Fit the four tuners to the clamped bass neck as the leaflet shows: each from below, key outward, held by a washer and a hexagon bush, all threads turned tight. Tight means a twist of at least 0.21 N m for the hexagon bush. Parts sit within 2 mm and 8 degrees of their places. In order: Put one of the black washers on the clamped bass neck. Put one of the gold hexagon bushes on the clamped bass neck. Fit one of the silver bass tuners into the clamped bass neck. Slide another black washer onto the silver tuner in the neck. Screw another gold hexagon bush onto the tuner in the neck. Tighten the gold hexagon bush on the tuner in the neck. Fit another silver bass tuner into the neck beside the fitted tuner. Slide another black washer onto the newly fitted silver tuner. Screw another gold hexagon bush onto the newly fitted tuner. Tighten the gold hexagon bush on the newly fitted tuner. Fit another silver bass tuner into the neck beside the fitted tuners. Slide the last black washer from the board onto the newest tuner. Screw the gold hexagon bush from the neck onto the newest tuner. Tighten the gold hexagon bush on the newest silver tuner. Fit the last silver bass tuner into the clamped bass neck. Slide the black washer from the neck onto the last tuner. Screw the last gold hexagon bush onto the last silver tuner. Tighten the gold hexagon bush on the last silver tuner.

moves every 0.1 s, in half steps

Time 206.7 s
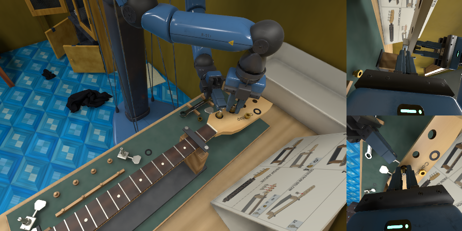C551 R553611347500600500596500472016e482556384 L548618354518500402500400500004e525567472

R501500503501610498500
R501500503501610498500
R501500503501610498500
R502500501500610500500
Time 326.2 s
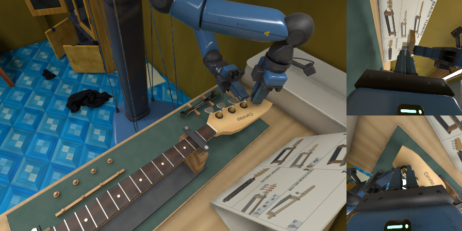C551 R574611359500600500493500400016e499546385 L570618366538500407501400500004e524567477

R500500500498522499500
hold
hold
hold
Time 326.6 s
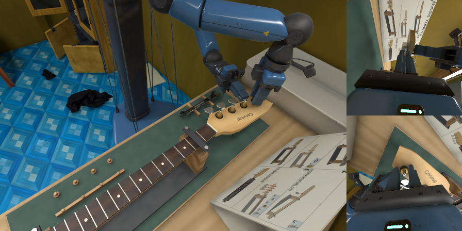C551 R574612359500600500489500401026e499546385 L570618366538500407501400500004e523567477

R500500500500492500500
R500500500500452500500
R500498500500408500500
R500498500500388500500
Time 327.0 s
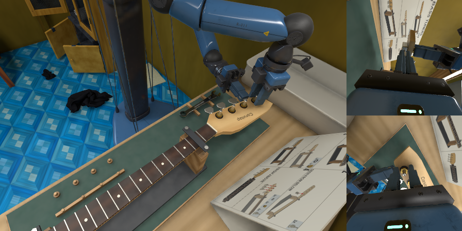C551 R574612359500600500535500406026e499546385 L570618366538500407501400500004e523567477

R499498502500386500500
R499498502500386500500
R500500500500384500500
R500500500500384500500
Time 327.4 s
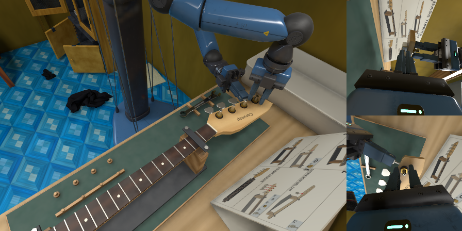C551 R574612359500600500594500467026e499546385 L570618366538500407501400500004e523567477

R498500499500386500500
R498500499500386500500
R500498500500386500500
R499498502500386500500
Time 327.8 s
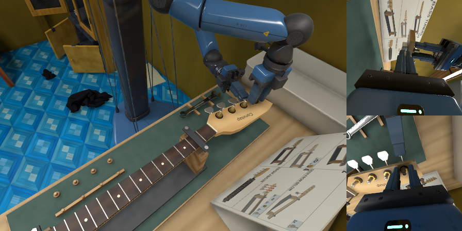C551 R574611359500600500587500550026e499546385 L570618366538500407501400500004e523567477

R499500502500384500500
R500500500500384500500
R500498500500386500500
R500498500500386500500
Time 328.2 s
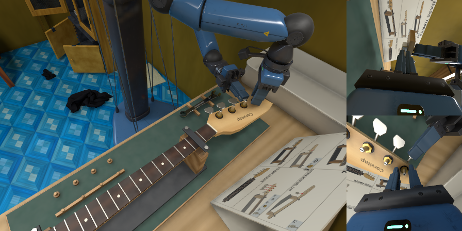C551 R574611359500600500528500596026e499546385 L570618366538500407501400500004e523567477

R500500500498384499500
R500500500498384499500
R499500502500386500500
R499498502500386500500
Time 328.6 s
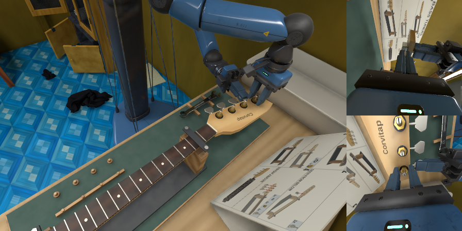C551 R574611359500600500435500576026e499546385 L570618366538500407501400500004e523567477

R500498500500384500500
R500500500500384500500
R500500500498386499500
R500500500498386499500
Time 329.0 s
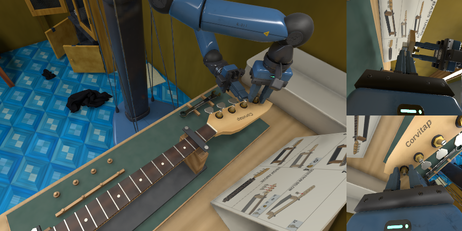C551 R574612359500600500400500499026e499546385 L570618366538500407501400500004e523567477

R499500502500394500474
R500498500500434500500
R500498500500476500500
hold
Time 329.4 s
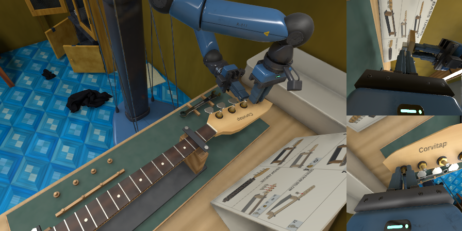C551 R574611359500600500408500460016e499546385 L570618366538500407501400500004e523567477

hold
hold
R500500500500548500500
R500500500500596500500
R500500500500614500500
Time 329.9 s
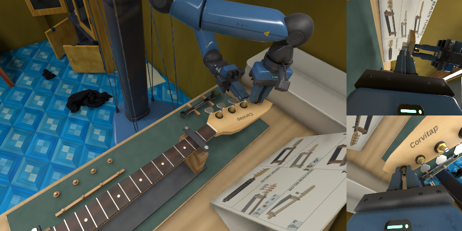C551 R574612359500600500400500505016e499546385 L570618366538500407501400500004e523567477

R500500500500616500500
R500500500500614500500
R500500500500614500500
R500500500500616500500
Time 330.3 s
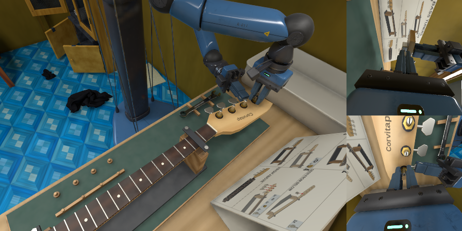C551 R574612359500600500440500580016e499545385 L570618366538500407501400500004e524567477

R500500500498616499500
R500500500498614499500
R500500500500614500500
R500500500500616500500
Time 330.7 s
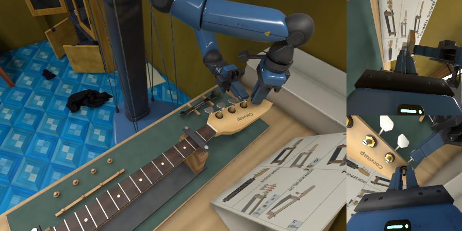C551 R574612359499600500522500597016e499545385 L570618366538500407501400500004e524567477

R500500500498616499500
R500500500498616499500
R500500500498616499500
R500500500498614499500
